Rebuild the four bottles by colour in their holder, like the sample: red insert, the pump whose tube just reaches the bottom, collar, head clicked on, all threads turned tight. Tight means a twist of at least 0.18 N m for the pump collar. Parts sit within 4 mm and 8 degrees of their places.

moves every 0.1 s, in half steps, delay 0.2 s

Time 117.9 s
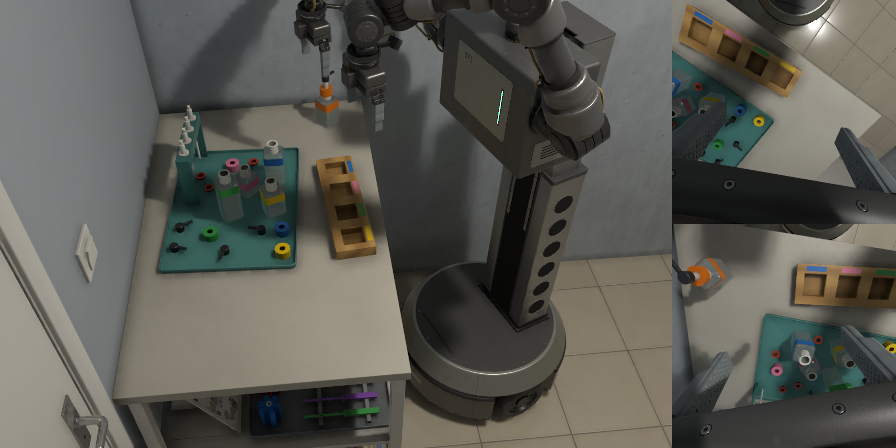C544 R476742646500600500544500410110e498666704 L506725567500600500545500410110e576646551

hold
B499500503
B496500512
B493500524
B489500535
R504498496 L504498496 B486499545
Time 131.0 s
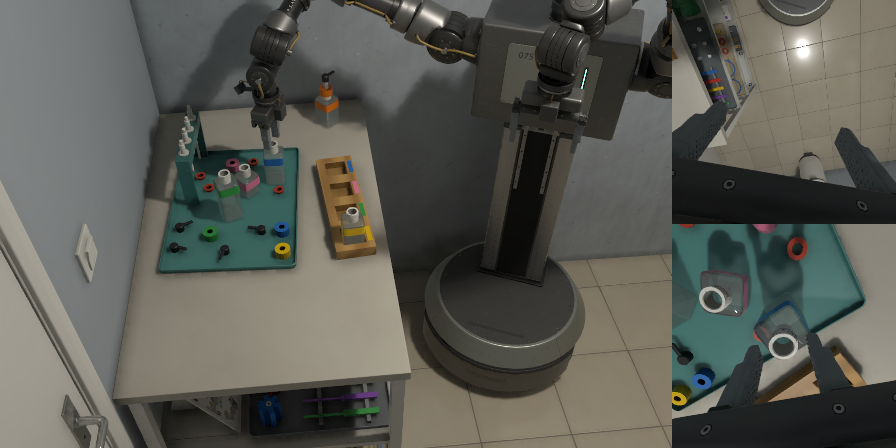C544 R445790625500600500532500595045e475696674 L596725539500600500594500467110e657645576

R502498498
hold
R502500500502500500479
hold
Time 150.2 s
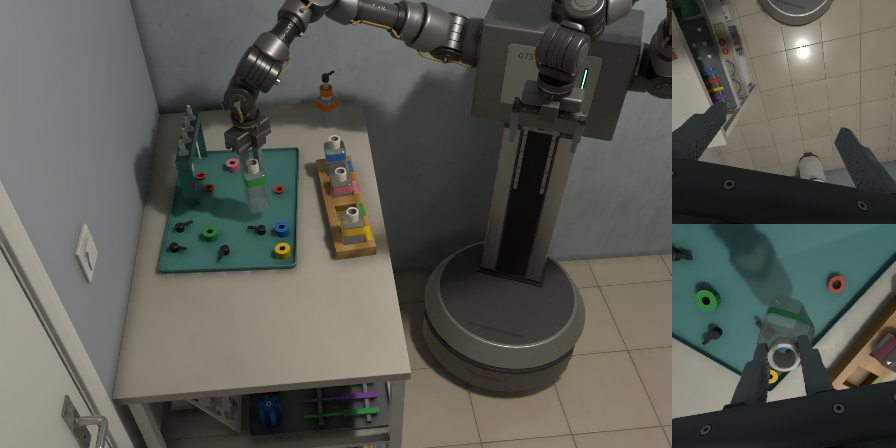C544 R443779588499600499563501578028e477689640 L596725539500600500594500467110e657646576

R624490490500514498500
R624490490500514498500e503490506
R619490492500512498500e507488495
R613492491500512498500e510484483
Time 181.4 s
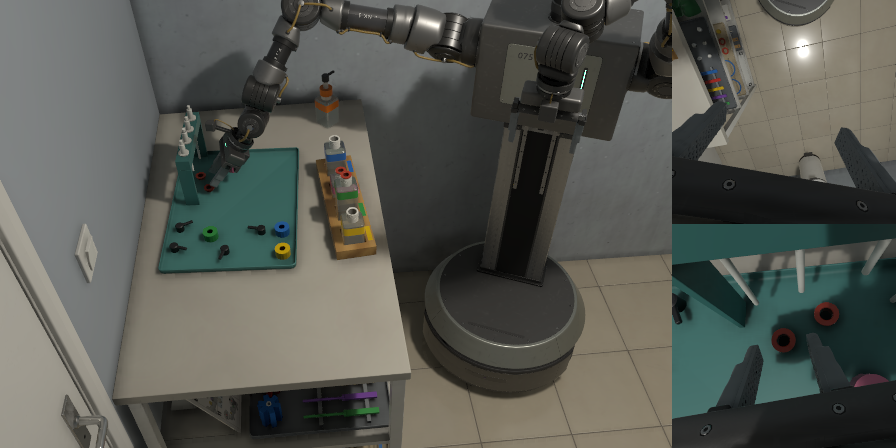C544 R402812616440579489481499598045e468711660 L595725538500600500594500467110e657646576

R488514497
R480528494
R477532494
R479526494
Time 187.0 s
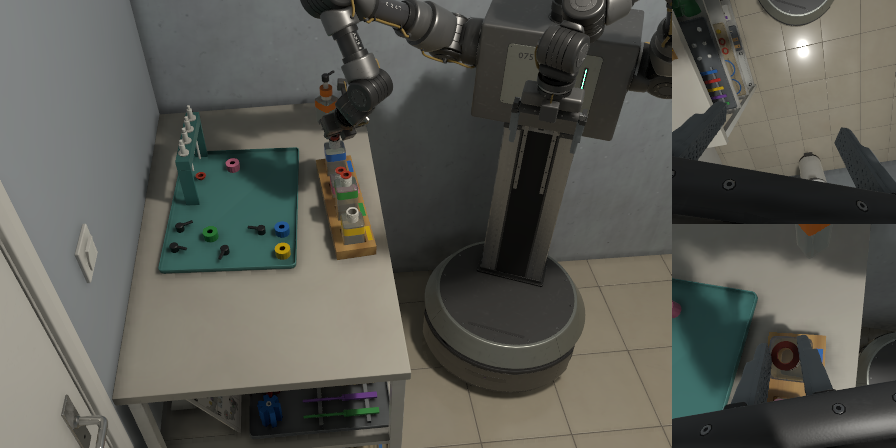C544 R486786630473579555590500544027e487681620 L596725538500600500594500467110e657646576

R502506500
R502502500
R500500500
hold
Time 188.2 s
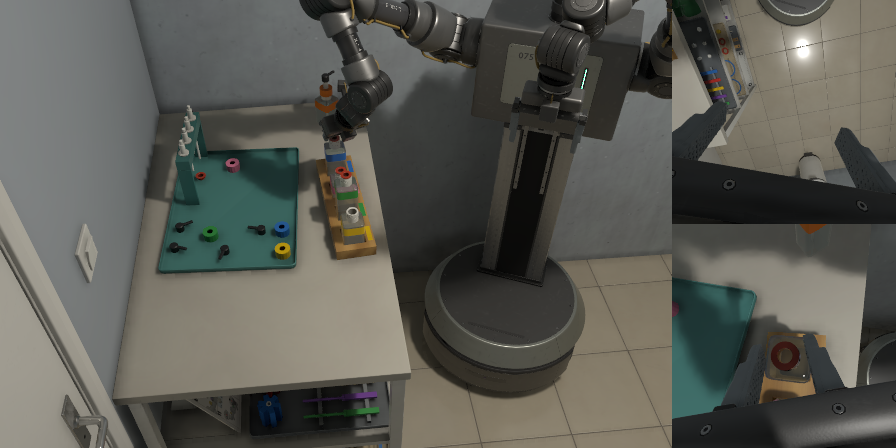C544 R486787630473579555590500544039e487681620 L596725539500600500594500467110e657646576

R502494496477500490500
R500496498466500482500e476488622
R500500500458500480500e477494648
R500500500456500480500
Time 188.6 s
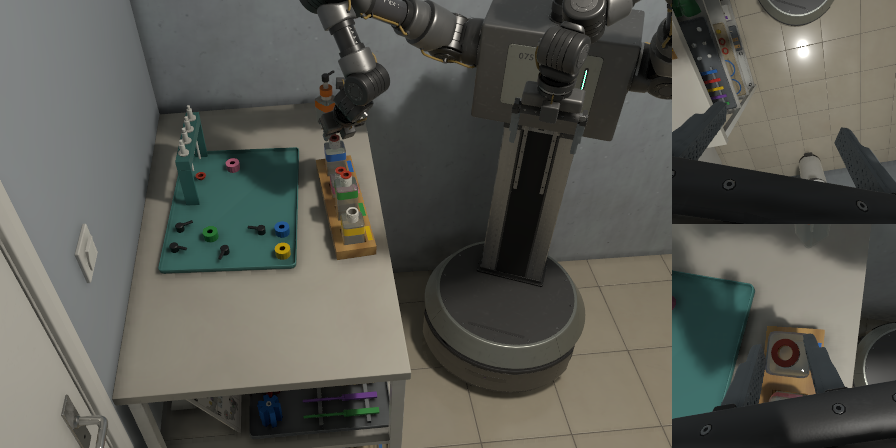C544 R486786629476585548590500544039e484680629 L596725538500600500594500467110e657646576

R502500498458500480500e488532662
R502500496462498480500e502536645
R503498494464498482500e516522622
R503498494475500489500
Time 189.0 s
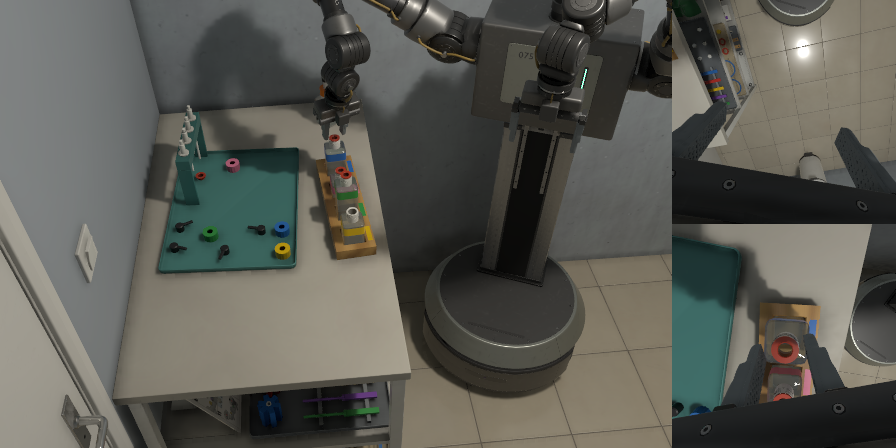C544 R486787629493599515590500544039e480684671 L596725539500600500594500467110e657646576

hold
hold
hold
R500506500
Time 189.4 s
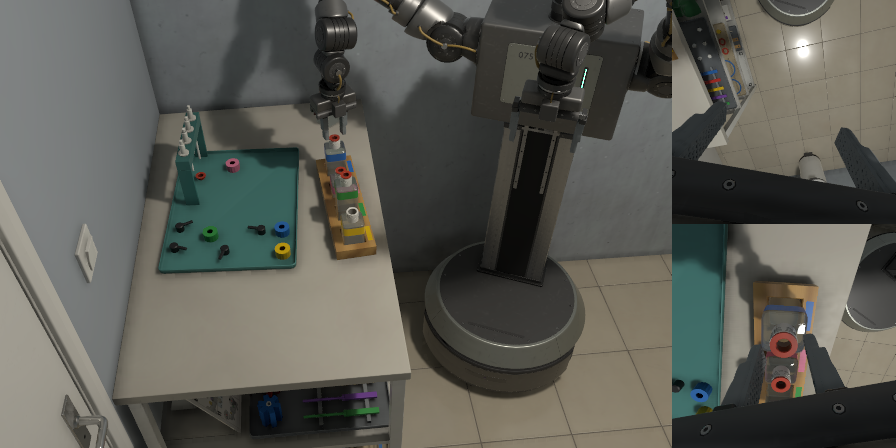C544 R487786628500600500589500545039e482686681 L596725539500600500594500467110e657645576

R500514500
hold
hold
hold
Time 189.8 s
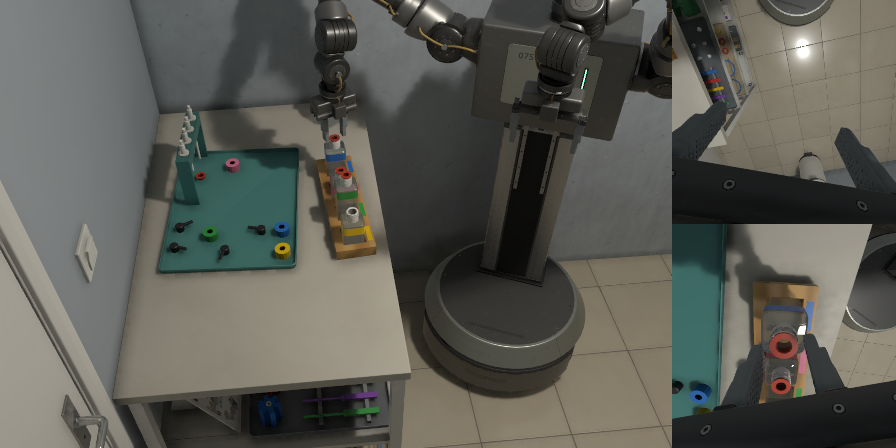C544 R487788628500600500589500545039e481687680 L596725539500600500594500467110e657645576

R502500500
R502500500500500500461
hold
hold
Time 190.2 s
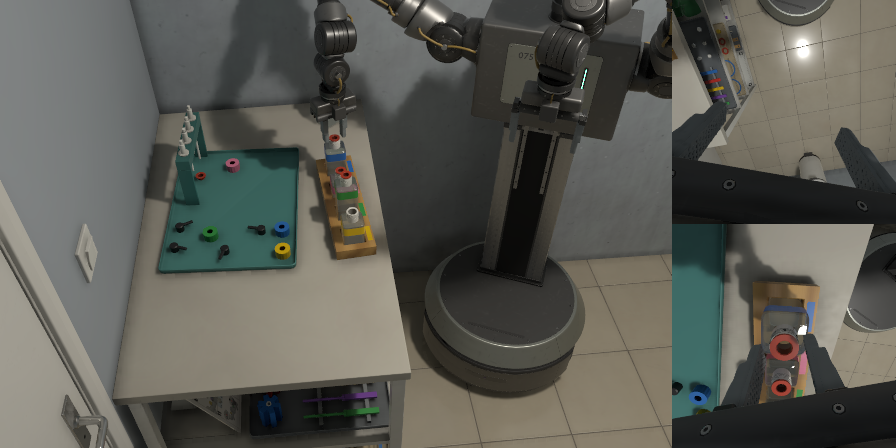C544 R487788628500600500590500545039e481687680 L596725538500600500594500467110e657645576

hold
hold
R500506500
R500514502
R500522502
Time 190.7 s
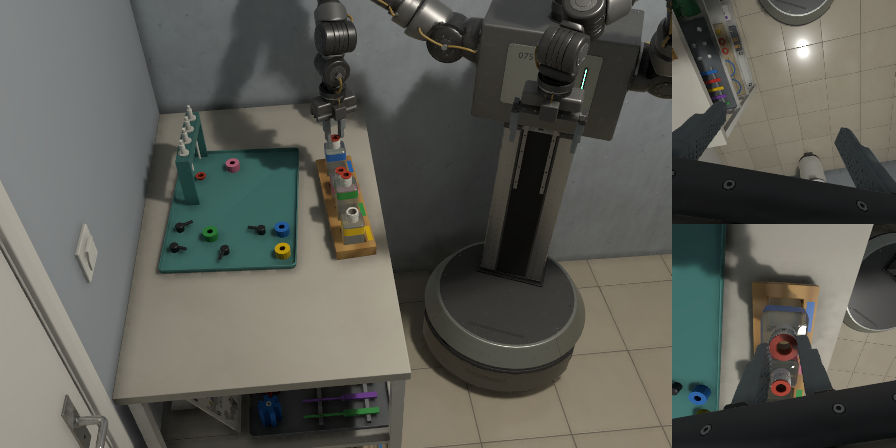C544 R487788628500600500590500545027e481687680 L596725539500600500594500467110e657645576

R500528500
R500530500
R500528502500500496500
R500516502
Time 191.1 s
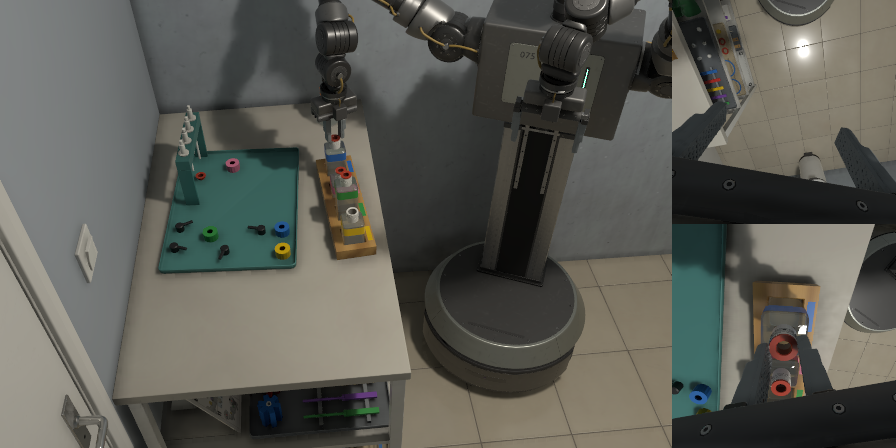C544 R487789628498600500590501545027e480688680 L597725539500600500594500467110e657645576

R500506502
R500496502
R500488502
R502488500
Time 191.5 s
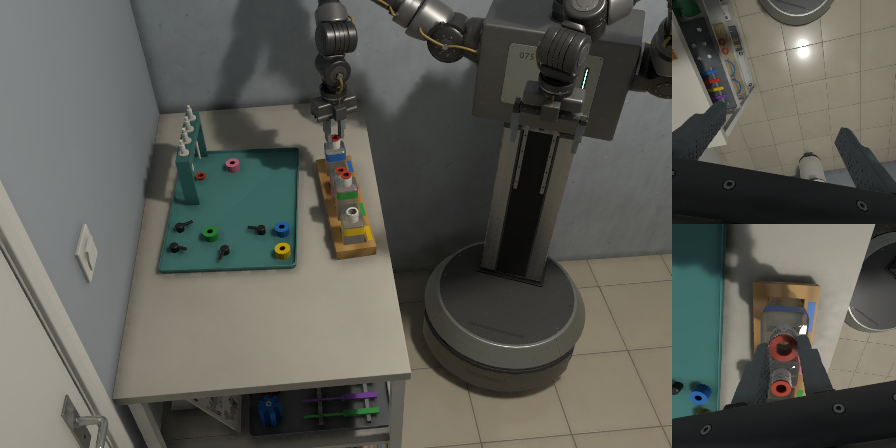C544 R487789628499600500590501545027e481688680 L596725539500600500594500467110e657646576

hold
hold
hold
hold
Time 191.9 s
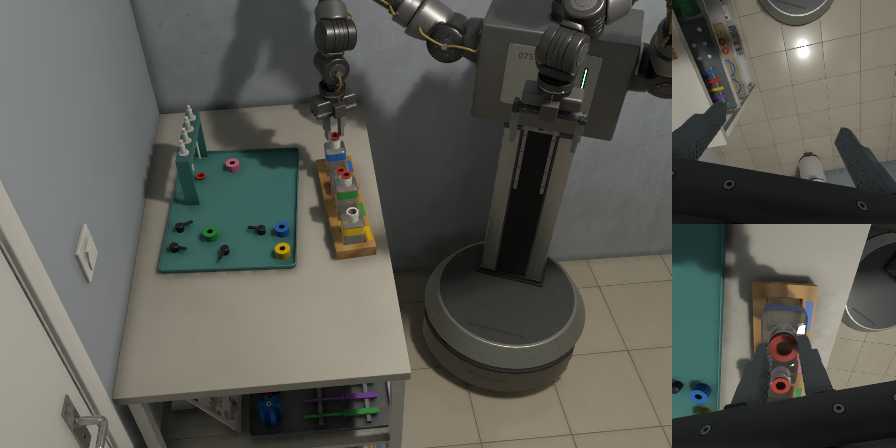C544 R487787628500600500590500545027e481686681 L596725539500600500594500467110e657645576

hold
R500506500
R500510500
R500508500
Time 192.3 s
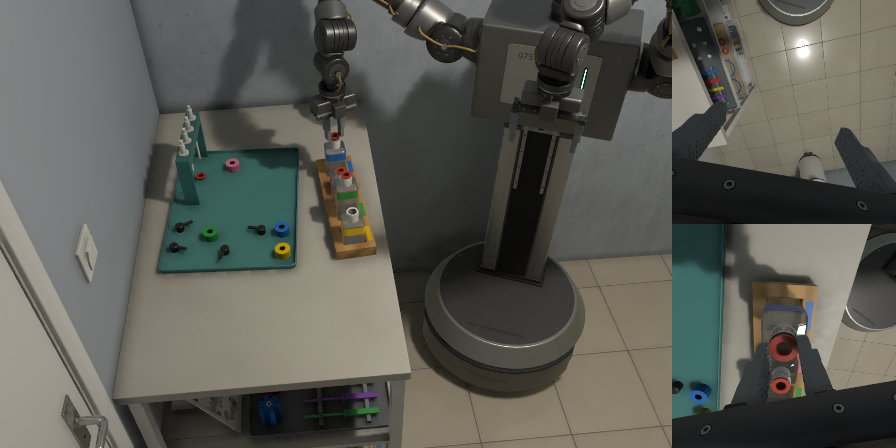C544 R487787628500600500590500545027e481687681 L596725539500600500594500467110e657645576

hold
hold
hold
R500474500
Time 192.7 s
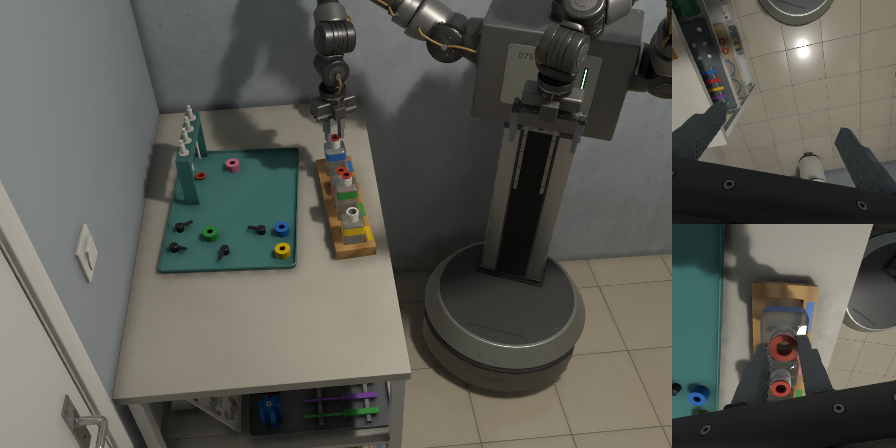C544 R487789628500600500590500545027e481688680 L596725539500600500594500467110e657645576

R501448494
R503440472e524452484
R505448446e513456455
R506470416e500466420
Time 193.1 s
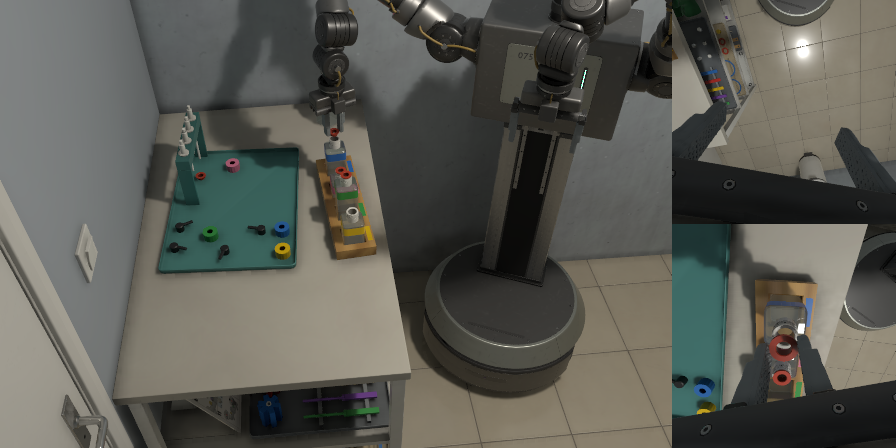C544 R487780626500600500590500545027e484681680 L596725539500600500594500467110e657646576

R509492392e493474391
R514502383
R520504383
R526502384
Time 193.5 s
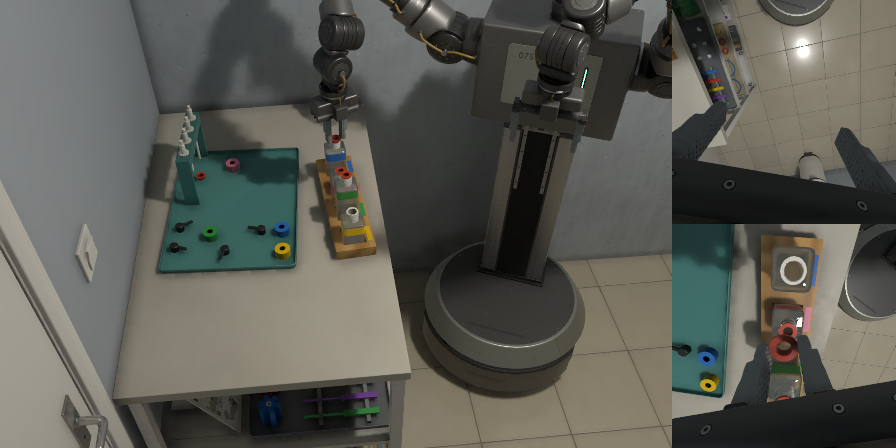C544 R489776604500600501590499545027e485674657 L596725538500600500594500467110e657645576

R528500384e511504391
R528502384e502526400
R523508388e495542407
R517526407e500540416
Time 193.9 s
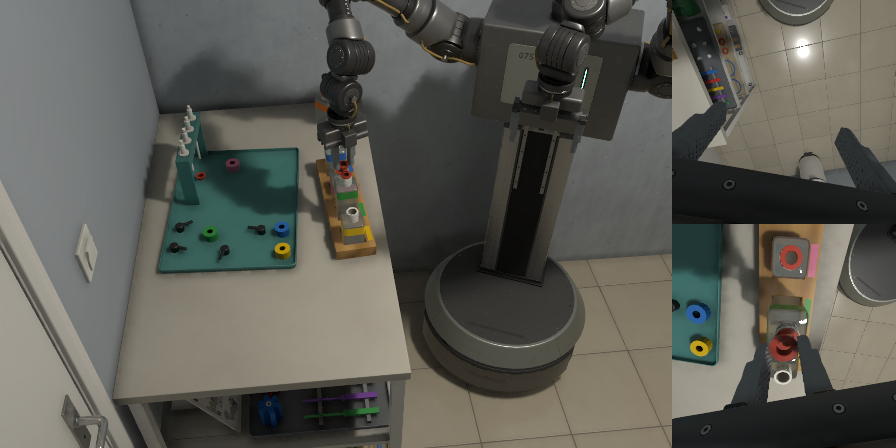C544 R494776582500600501589500545027e487673638 L596725539500600500594500467110e657645576

R513544429e505534426
R510552461
R505550486
R500532500
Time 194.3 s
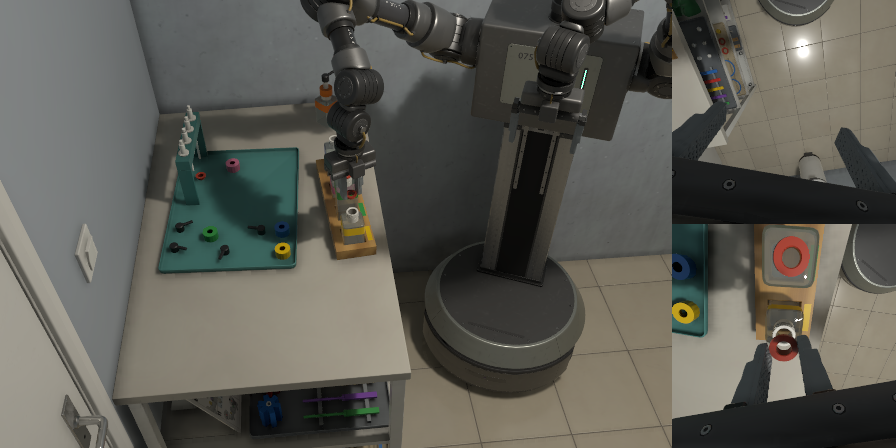C544 R498785563500600501590499545027e488683616 L596725538500600500594500467110e657645576

R498510502
hold
hold
hold
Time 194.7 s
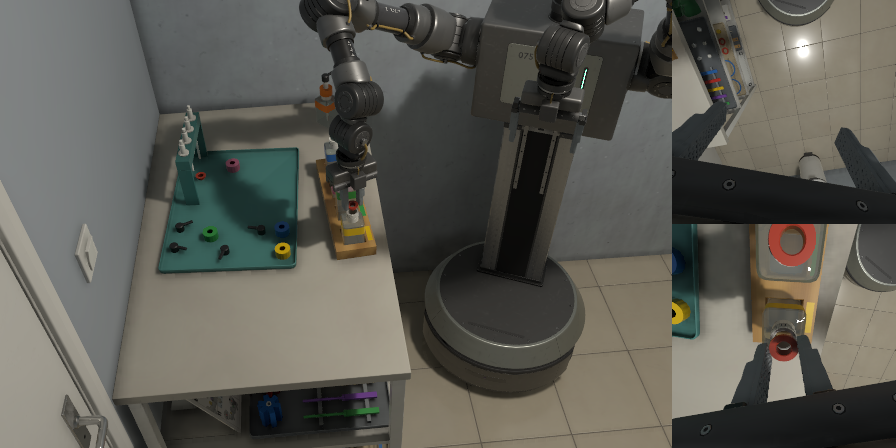C544 R498789563500600500590500544027e487685614 L596725539500600500594500467110e657645576

R500500500
R498504500
R498512500
R500516498
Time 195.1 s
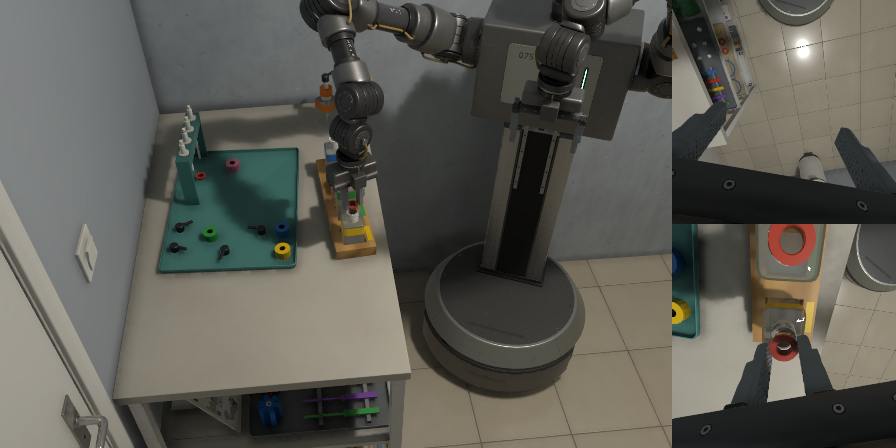C544 R498789563500600500590500545027e487685614 L596725539500600500594500467110e657645576

R502512498
R502510498
R500508500
R500512502
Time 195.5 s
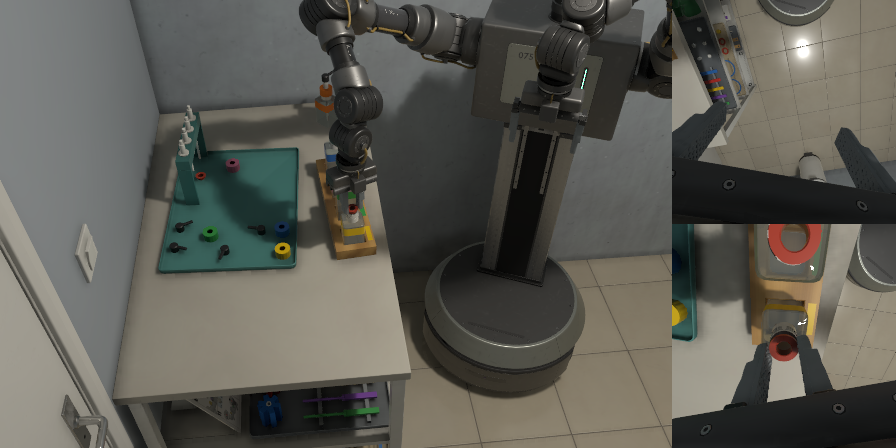C544 R498792563500600500590500545027e487686613 L596725538500600500594500467110e657645576

R500520502
R500528502
R498534502
R498536502
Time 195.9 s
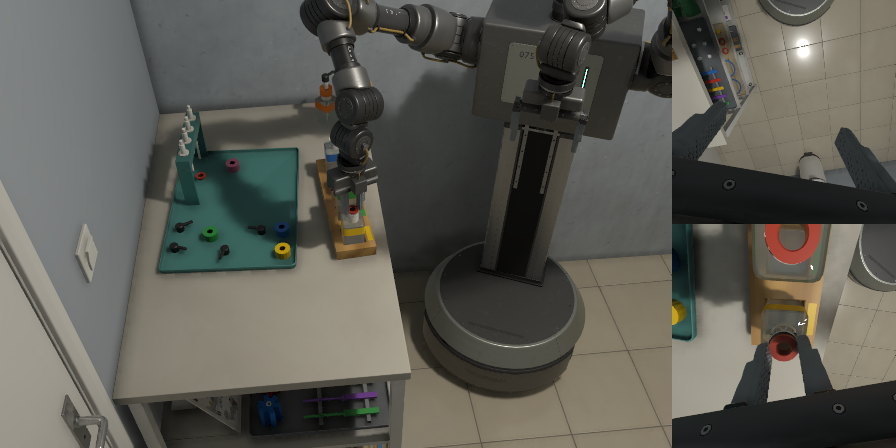C544 R498793563499600500590501545027e487687612 L596725539500600500594500467110e657645576

hold
R498524502
R498514502
R498504502
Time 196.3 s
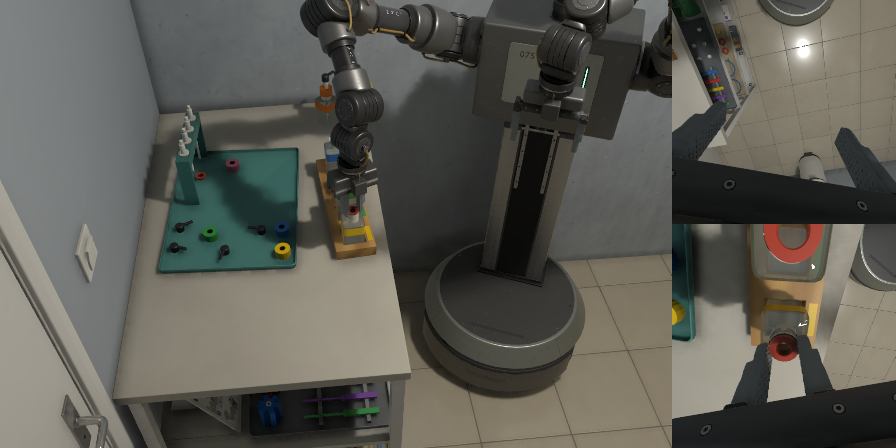C544 R498794563499600499590501544027e487688612 L596725539500600500594500467110e657645576

R500496502
R500490502
hold
hold
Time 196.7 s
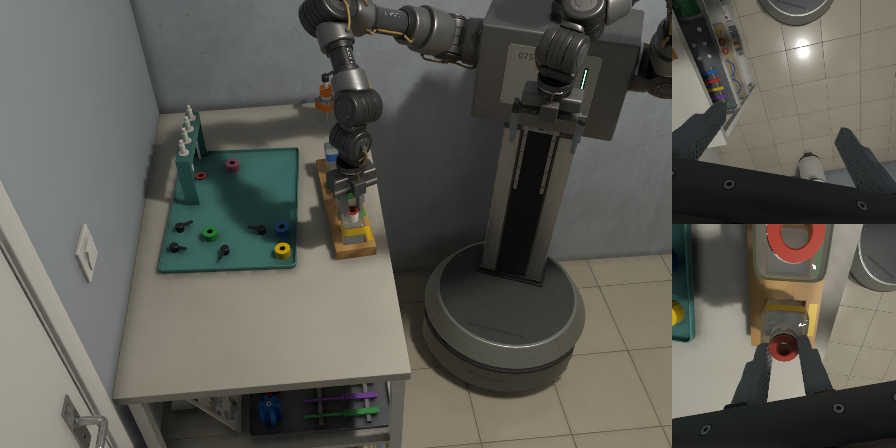C544 R498793563500600500590500545027e487687613 L596725538500600500594500467110e657646576

hold
hold
R500506500
R500510500
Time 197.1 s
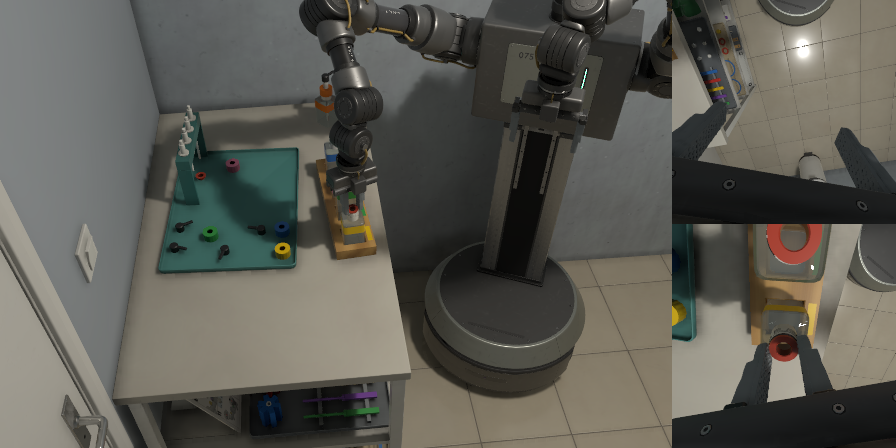C544 R498792563500600500590500545027e487687613 L596725539500600500594500467110e657645576

R500508502
hold
hold
hold
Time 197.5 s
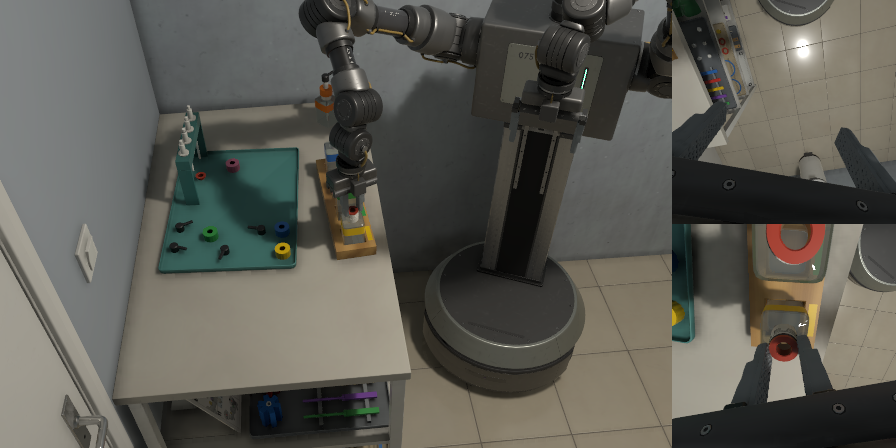C544 R498794563500600500589500545027e487688613 L596725539500600500594500467110e657645576

R500502500500500500513
hold
hold
hold
R500496500
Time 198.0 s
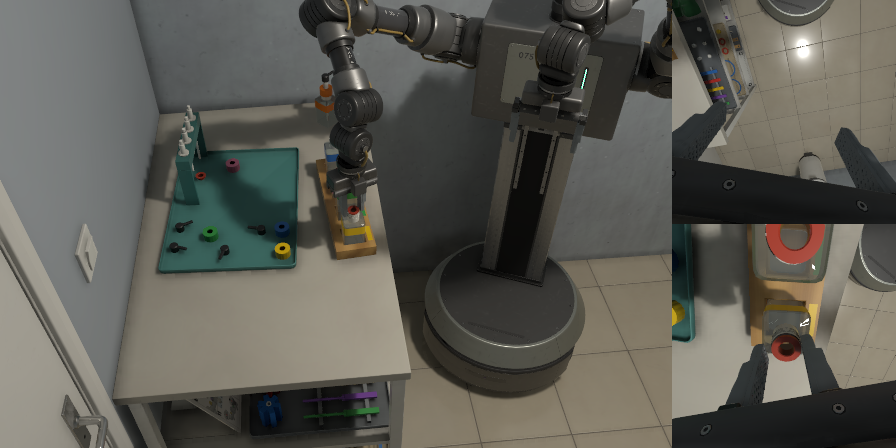C544 R498794563500600500589500545040e487688613 L596725539500600500594500467110e657645576

R500472500
R500444500
R502418500e503472530
R502406500e505470533
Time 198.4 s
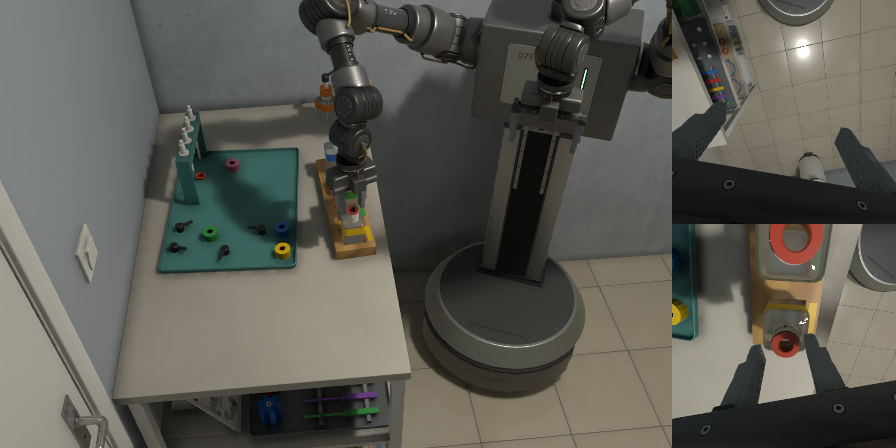C544 R498788563500600500590500545040e487684615 L596725538500600500594500467110e657645576

R500416502e512466525
R500436500e510474517
R500466500e503490508
R500490500e500500502
